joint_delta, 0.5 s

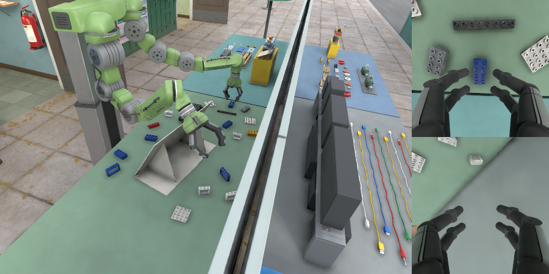R joints 32 -9 66 77 148 104 85, 562 -500 278, 63 -39 -67, 73 59 34, 60, tips 18 -38 146, 18 38 147, -18 38 147, -18 -38 147. L joints 10 41 19 38 42 -122 18, 652 301 61, -1 0 -100, -97 23 1, 42, tips 18 30 146, 18 -28 145, -18 -28 146, -18 28 145. Torso joints 722. Base. Camera 573 -1213 880, -4 79 -61, 100 9 5

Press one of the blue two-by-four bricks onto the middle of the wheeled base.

R499500500500500500500499t500500500i500500500m500500500r500500500 L497524436477446597450502t500500501i500498501m500498501r500502501 B500500500
